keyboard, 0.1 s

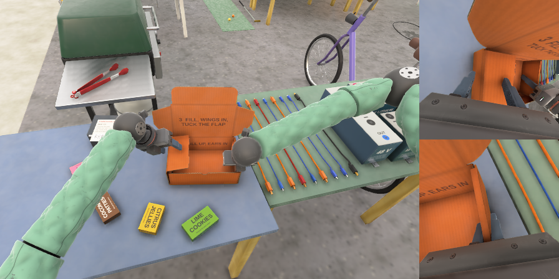R 132 738 542, -2 89 46, 100 0 5, 9. L -107 667 543, 45 83 33, 89 -44 -10, 60. Base. Camera 759, 4 75 66, 100 -5 0

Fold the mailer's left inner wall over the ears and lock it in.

R> x9 L> d5 f4 i2 q1 j3 x1
